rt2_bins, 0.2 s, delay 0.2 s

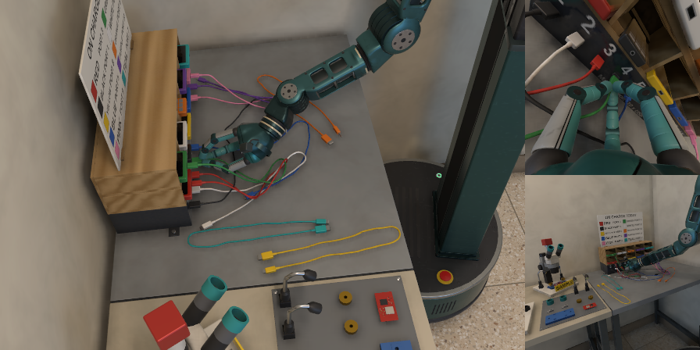R 556 252 42, 92 23 -32, 33 -90 30, 2, tips 0 -9 153, 8 4 152, -9 5 153. Base. Camera 245 1081 1058, 13 -61 -78, -99 -14 -6

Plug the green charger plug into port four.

0 130 129 128 128 128 128 255 128 126 129 128 128 128 127 129 128 128 128 128
